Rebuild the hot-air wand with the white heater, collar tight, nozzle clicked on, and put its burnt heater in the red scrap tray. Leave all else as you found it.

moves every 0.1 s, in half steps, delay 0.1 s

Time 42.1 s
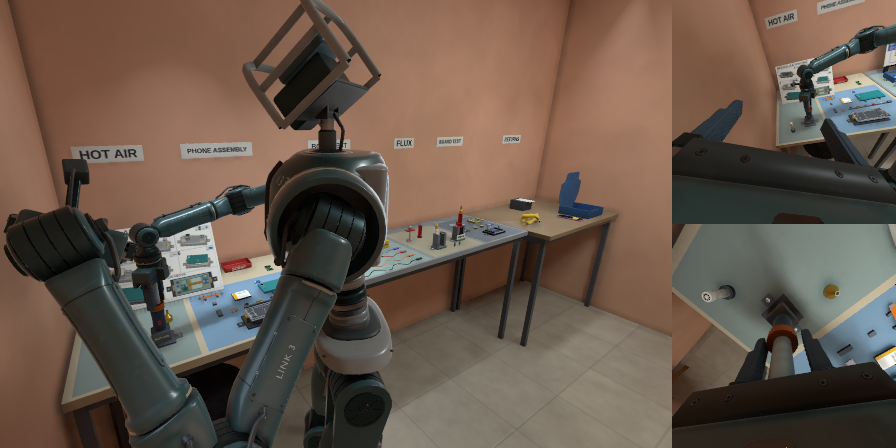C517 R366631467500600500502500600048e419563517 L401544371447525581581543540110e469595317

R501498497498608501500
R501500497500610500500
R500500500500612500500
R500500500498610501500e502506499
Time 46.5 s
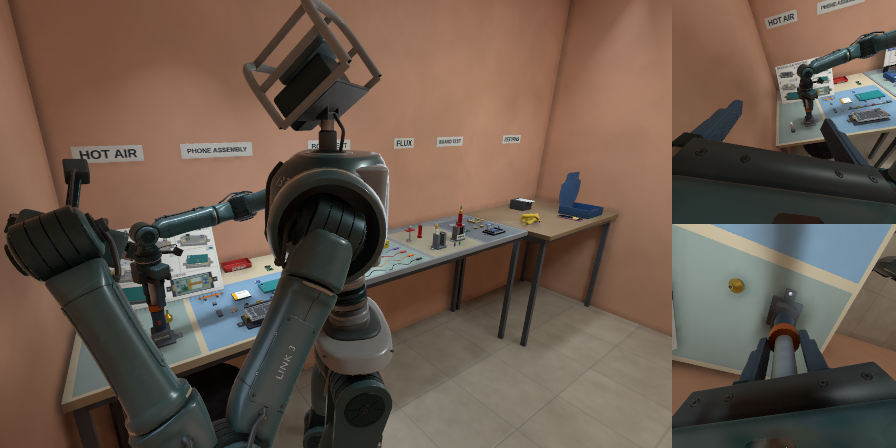C517 R366630466501600499593498463041e421569516 L401544371447525581581543540110e469595317

R498502501503388503500
R498502501502390504500
R498502501501390502500
R499502503501388502500
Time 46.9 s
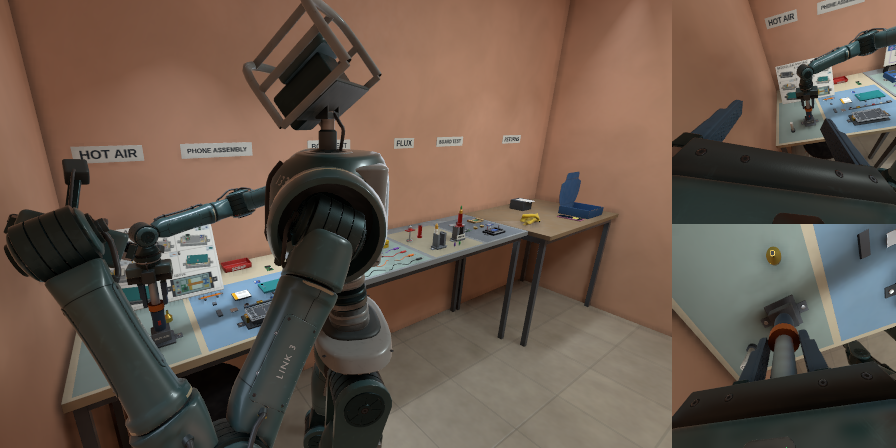C517 R366630466501600500585499553041e420565516 L401544371447525581581543540110e469595317

R499502503501390502500
R499502503500390500500
R499502503500392500500
R499502503502412499500e500488504
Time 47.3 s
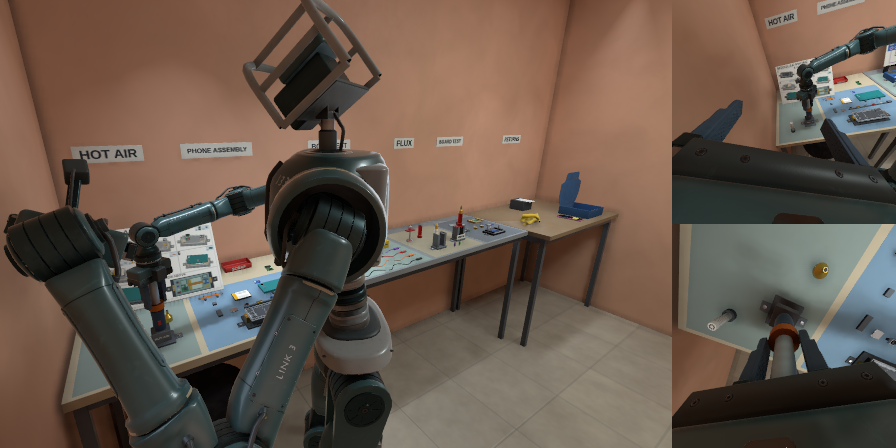C517 R366630466500600500528500596041e419564516 L401544371447524581581543540110e469595317

R499502503502440499510
R499502503500482500507
R499502503500524500500
R502500499500562500500
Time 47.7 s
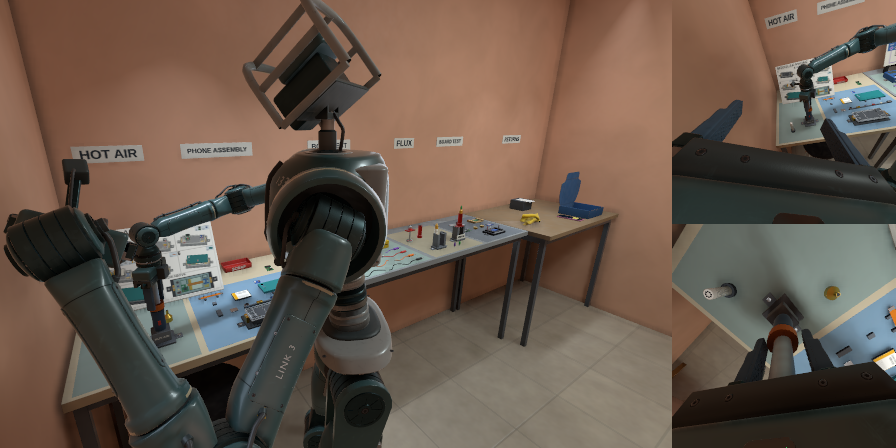C517 R366630467500600499498501600048e419562517 L401544371447525581581543540110e469595317

R502500499501592502500
R499500498499608503500e502504499
R500500500498610501500
R500498500498610501500
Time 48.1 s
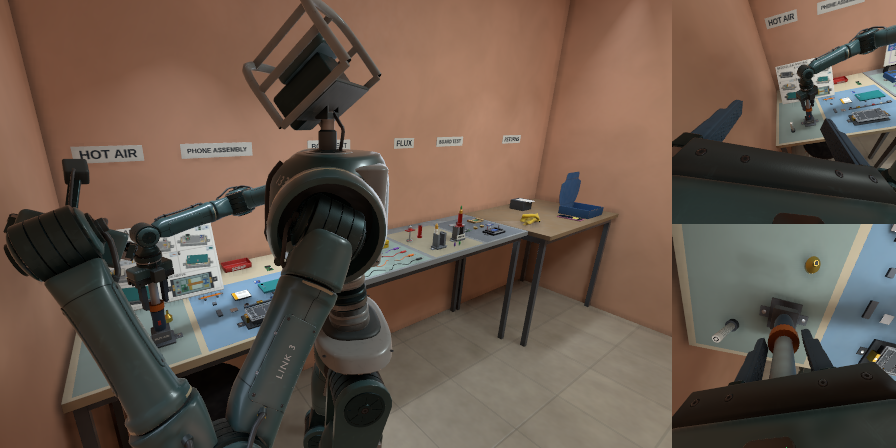C517 R366630466500600500570500572048e420564517 L401544371447525581581543540110e469594317

R500500500500610500500
R499500498498610501500
R500500500498610501500e502506499
R500500500498610501500
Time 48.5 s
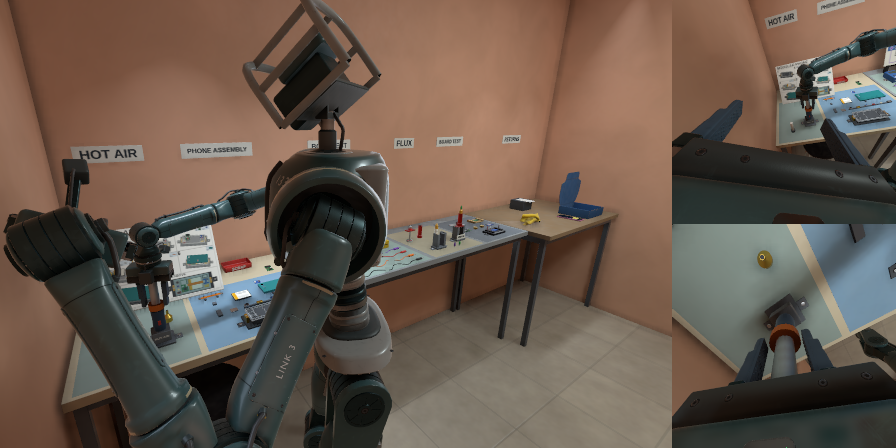C517 R366630466500600500600500507048e420567516 L401544371447525581581543540110e469595317

R500500500498612501500
R502500499498610501500
R500500500498608501500
R499500498497608499500e500508496
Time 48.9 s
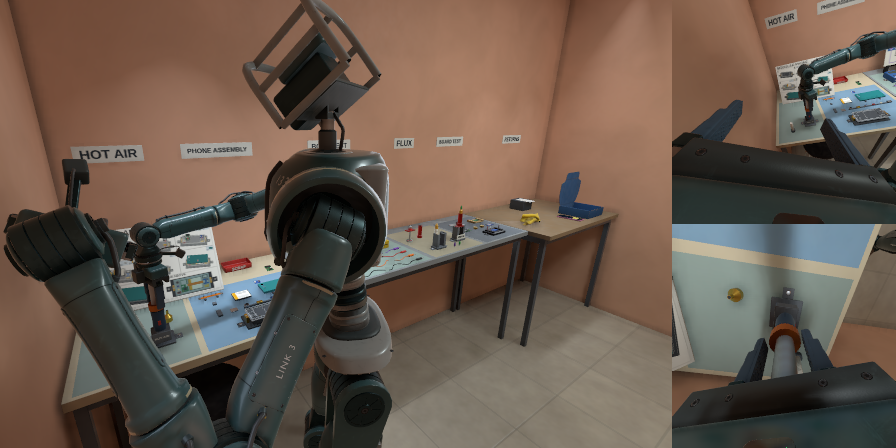C517 R366630467499600500572500430048e421569516 L401544371447525581581543540110e469595317

R499500498497610499500
R500498500500610500500
R500500500500610500500
R500500500498610501500
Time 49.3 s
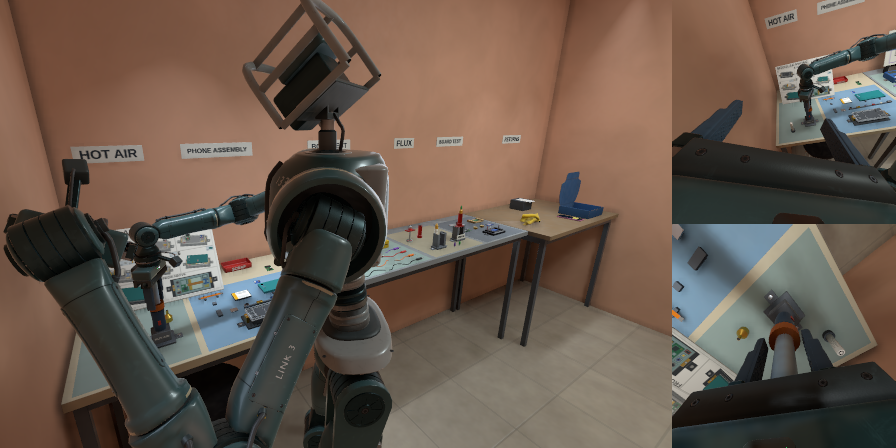C517 R366630466500600500497500400048e422571515 L401544371447525581581543540110e469595317

R500500500498612501500e504510498
R500500500498612501500
R499500498498610501500
R500500500498610501500
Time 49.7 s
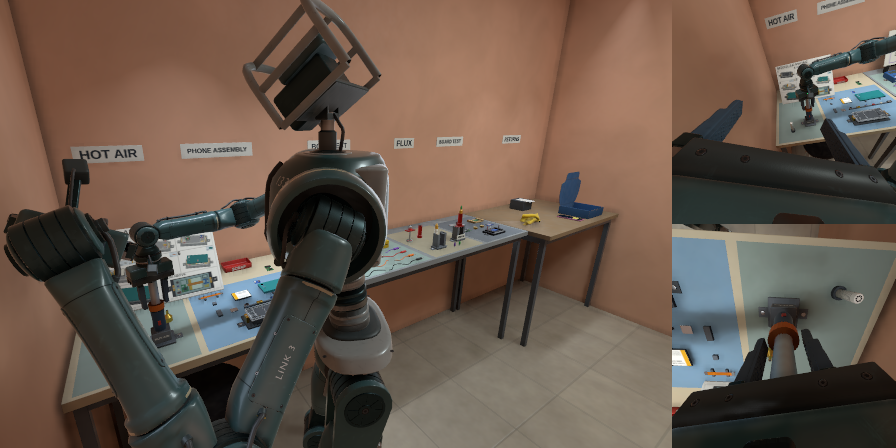C517 R366630466500600500424500435048e423574514 L401544371447525581581543540110e469595317

R500500500500610500500e504512494
R500500500500588500500
R500500500500560500500
R500500500498532501500
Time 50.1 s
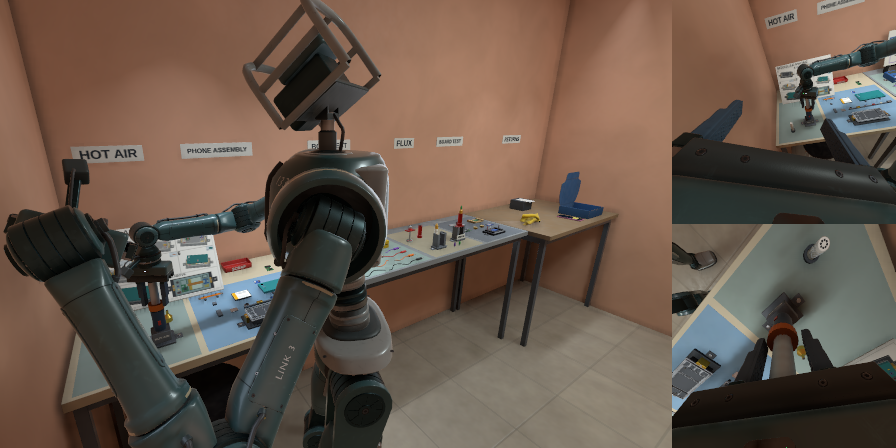C517 R366630466500600500400500501048e424577513 L401544371447525581581543540110e469595317

hold
R500500500500502500500
hold
hold
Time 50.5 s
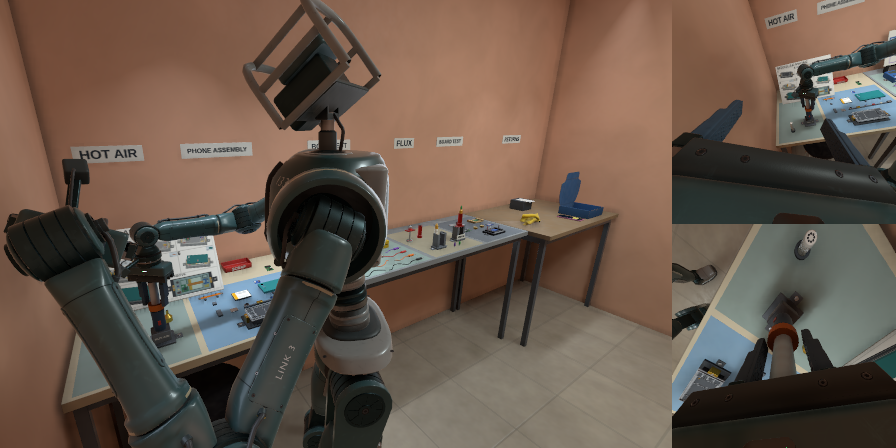C517 R366630466500600500401500510048e424578513 L401544371447525581581543540110e469595317

R500500500500480500485
R500500500500458500500
R498500501502428499500
R496500502503402501500
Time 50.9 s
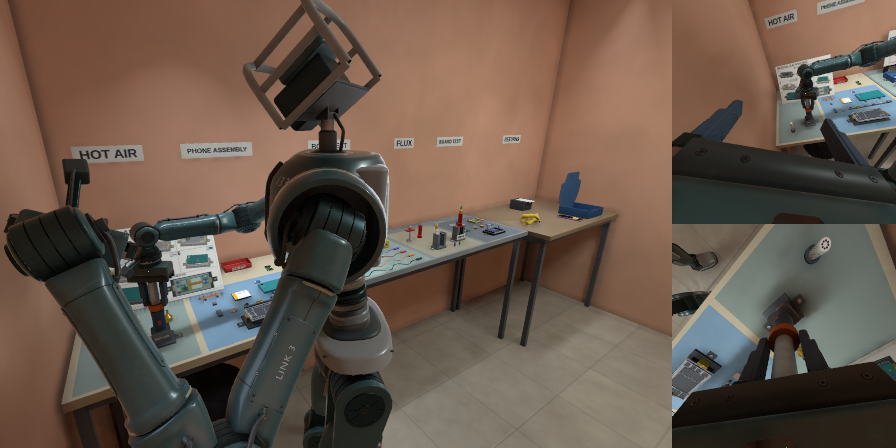C517 R366630466501600500401500489041e424578513 L401544371447524581581543540110e469595317

R498500501501390502500
R498500501502388499500e493476509
R498500501502390499490
R496500502502388499500
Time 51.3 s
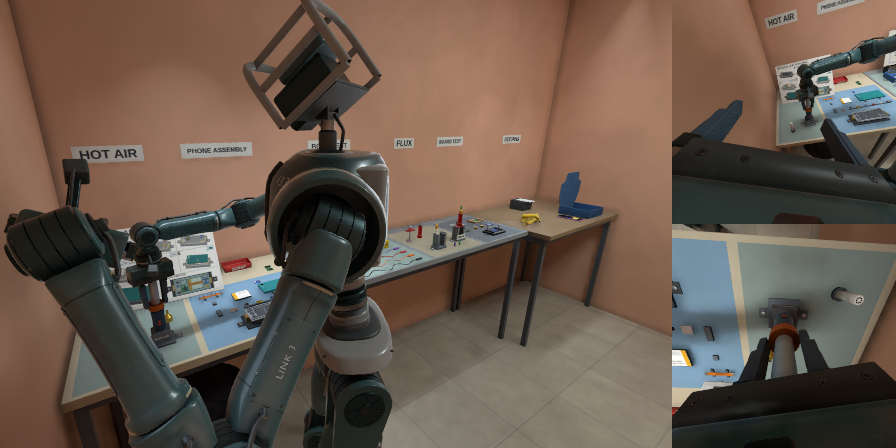C517 R366630466500600500439500420041e423574514 L401544371447525581581543540110e469595317

R496500502503388501500
R497500503503390501500
R497500503503388501500
R498500501504388500500
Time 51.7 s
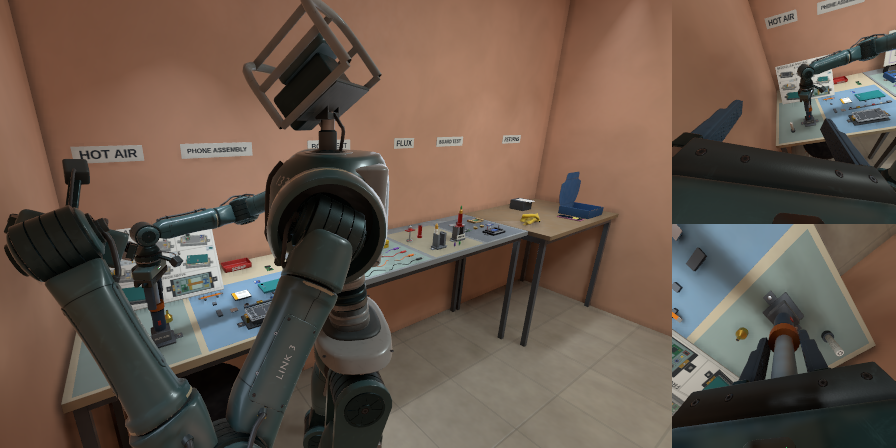C517 R366630466500600499518499402041e422571516 L401544371447524581581543540110e469595317

R498500501504388500500
R498500501503388503500
R499500503503388503500e495482504
R499500503503390503500
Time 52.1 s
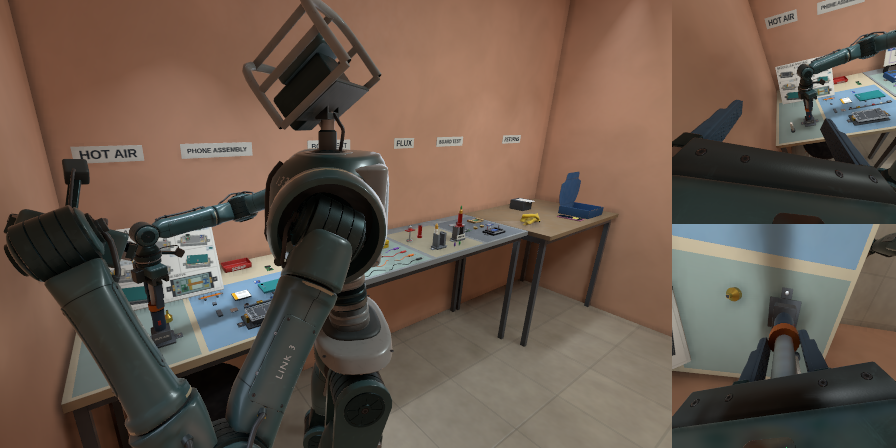C517 R366630466501600499585498448041e421569516 L401544371447525581581543540110e469595317

R499500503503390503500
R499500503503390503500
R499500503502390504500
R499502503501390502500
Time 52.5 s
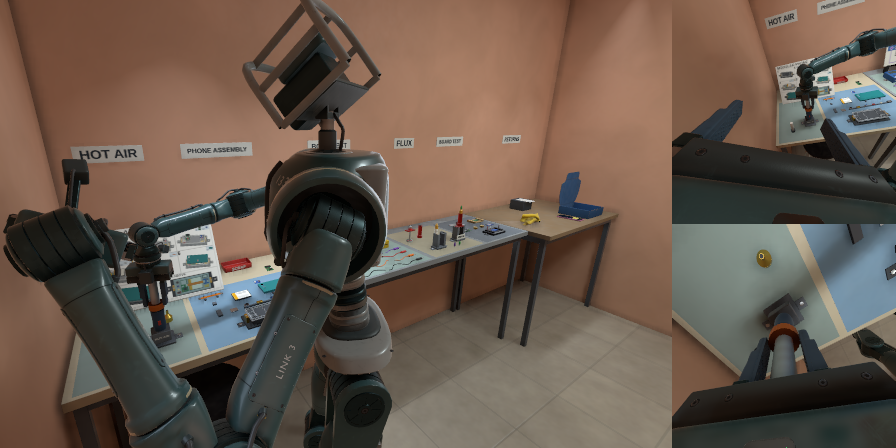C517 R366630466501600500596499528041e420566516 L401544371447524581581543540110e469595317

R499502503501390502500
R499502503501388502500e497486503
R499502503500390500500
R499502503502396499500
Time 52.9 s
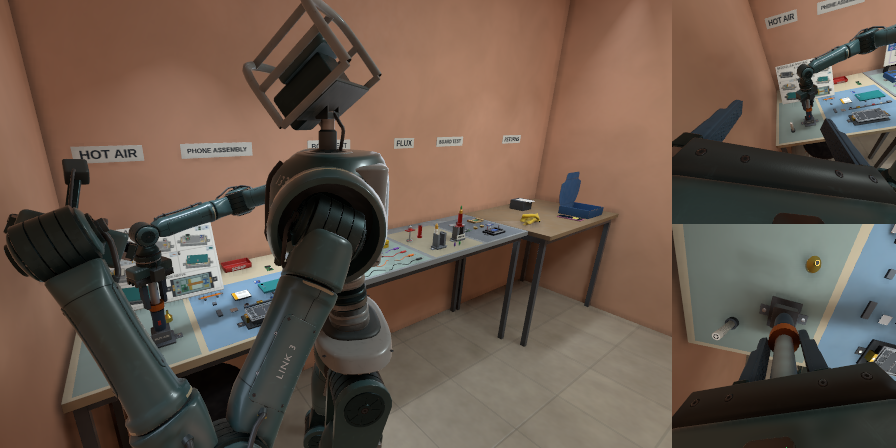C517 R366630466500600500543500590041e419564517 L401544371447524581581543540110e469595317

R499502503503418501500
R499502503500446500510
R499502503500490500507
R500500500500530500500
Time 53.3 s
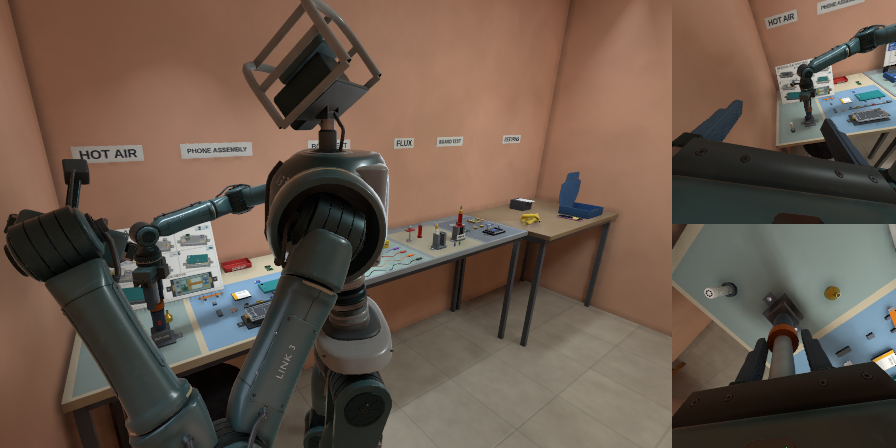C517 R366630466500600499493501600050e419562517 L401544371447525581581543540110e469595317

R502500499501570502500
R502500499500598500500e500502500
R500500500500608500500
R498498501498608501500
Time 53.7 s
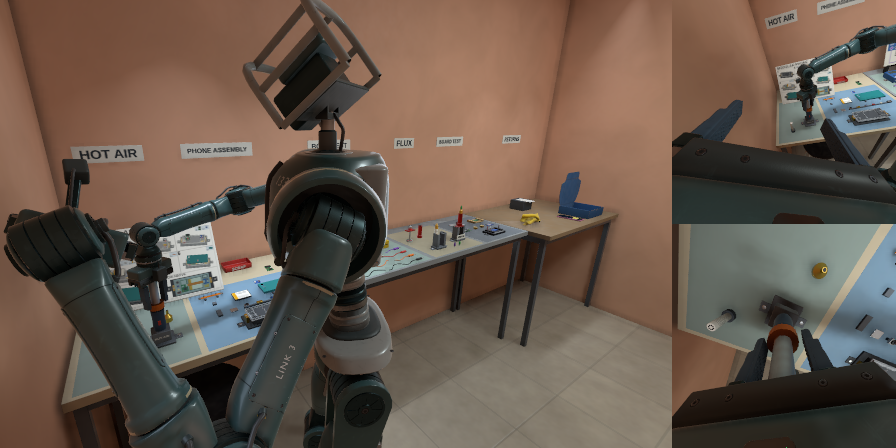C517 R366630467500600500547500588048e419563517 L401544371447524581581543540110e469595317

R500500500498610501500
R500500500500610500500
R501500497500608500500
R500500500498610501500e502506499
